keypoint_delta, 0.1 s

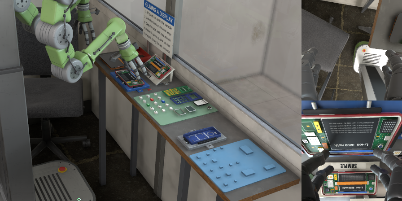R -20 922 1893, 37 91 20, -47 0 88, 84, tips 19 -50 146, 18 50 146, -18 47 146, -18 -47 146. L -298 883 2175, 0 100 0, 57 0 -82, 126, tips 18 74 147, 18 -74 147, -18 -74 147, -18 74 147. Base. Camera 961, 2 49 87, 100 -5 0

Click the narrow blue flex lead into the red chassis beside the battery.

R498488508501501495497501503t500499500i500502500m500503500r500497500 L500500500 B500500500
